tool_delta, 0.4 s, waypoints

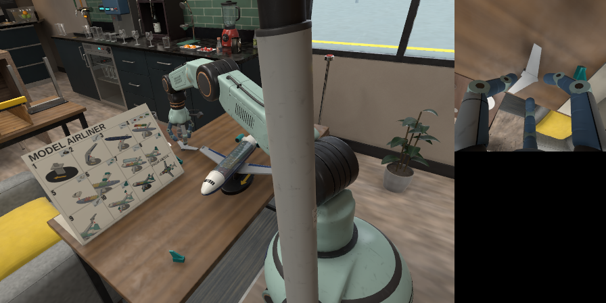R -226 575 1017, 0 100 0, -62 0 -78, 51, tips 0 -33 147, 29 17 146, -29 17 146. Base. Camera 631, -3 54 84, 100 5 0

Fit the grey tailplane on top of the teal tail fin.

R499500527500500500500t500500500i500500500m500500500 B500500500
